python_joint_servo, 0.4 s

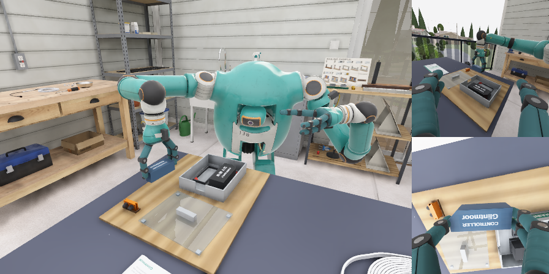R joints 87 84 -51 103 -86 94 72, 505 -336 93, 2 1 -100, -86 52 -1, 97, tips 0 -58 146, 12 56 147, -12 57 147. L joints 41 36 13 132 -79 68 -114, 413 86 231, 19 -98 -7, -98 -20 5, 126, tips 0 75 145, 12 -74 147, -12 -74 147. Torso joints 386. Camera 1139 -125 454, -92 -9 -37, -9 100 0
right.servo_j([1.520, 1.473, -0.895, 1.797, -1.496, 1.633, 1.253])
right.gripper.move(0.097)
right.move_thumb(0.000, -0.058, 0.146)
right.move_index(0.012, 0.056, 0.147)
right.move_middle(-0.012, 0.057, 0.147)
left.servo_j([0.713, 0.622, 0.224, 2.306, -1.372, 1.182, -1.991])
left.gripper.move(0.126)
left.move_thumb(0.000, 0.075, 0.145)
left.move_index(0.012, -0.074, 0.147)
left.move_middle(-0.012, -0.074, 0.147)
torso.move(0.386)

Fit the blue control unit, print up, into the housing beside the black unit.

right.servo_j([1.572, 1.455, -0.895, 2.072, -1.461, 1.593, 1.486])
right.gripper.move(0.082)
right.move_thumb(0.000, -0.018, 0.142)
right.move_index(0.012, 0.024, 0.145)
right.move_middle(-0.012, 0.025, 0.145)
left.servo_j([0.719, 0.625, 0.226, 2.308, -1.372, 1.182, -1.985])
torso.move(0.385)
